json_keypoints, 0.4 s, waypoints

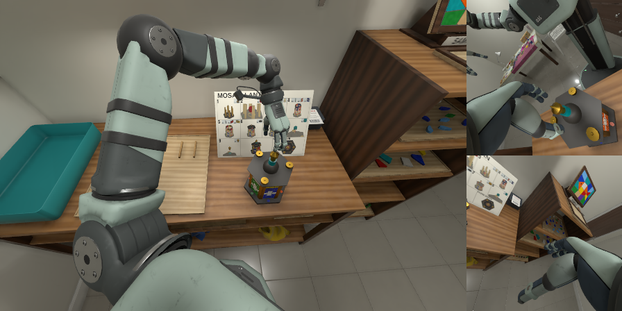R 404 -253 422, 1 0 -100, 100 0 1, 81, tips 13 -10 103, 18 89 104, 3 90 105, -11 90 102. L 489 141 279, 1 -2 -100, 55 83 -1, 57, tips 13 -5 105, 20 -74 105, 5 -74 105, -8 -34 55. Base. Head 33 53. Camera 116 39 683, 51 33 -80, 55 -84 0
{"right": {"points": [402.8, -253.1, 541.8, 353.3, -253.1, 421.4, 453.9, -253.2, 422.1], "thumb": [12.5, -10.3, 103.3], "index": [17.8, 89.0, 104.3], "middle": [3.3, 89.6, 105.3], "ring": [-10.6, 89.9, 102.2]}, "left": {"points": [486.9, 142.6, 398.5, 509.8, 172.7, 278.3, 467.3, 108.7, 278.7], "thumb": [12.6, -5.0, 104.6], "index": [19.9, -74.4, 105.5], "middle": [5.2, -74.3, 105.3], "ring": [-8.3, -33.7, 55.1]}, "base": [0.0, 0.0, 0.000], "head": [0.578, 0.920]}

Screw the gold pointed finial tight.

{"right": {"points": [404.1, -252.7, 541.7, 353.8, -252.8, 421.8, 454.4, -252.8, 421.7]}, "left": {"points": [507.8, 202.6, 408.5, 514.1, 241.1, 288.2, 503.1, 162.0, 288.9], "thumb": [12.7, -3.9, 104.5], "index": [19.8, -75.0, 105.4], "middle": [5.2, -76.1, 105.3], "ring": [-8.2, -33.7, 55.2]}, "base": [-0.5, -0.3, 0.000]}
